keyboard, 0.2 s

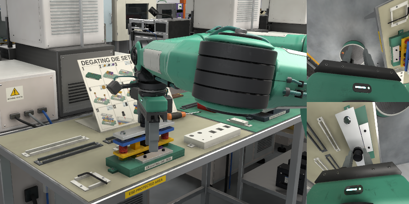R -22 388 1177, 0 100 -1, 59 0 -81, 31. L 0 342 869, 0 100 0, -20 0 98, 35. Base. Camera 522, 0 27 96, 100 -1 0

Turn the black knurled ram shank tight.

R> e23 x31
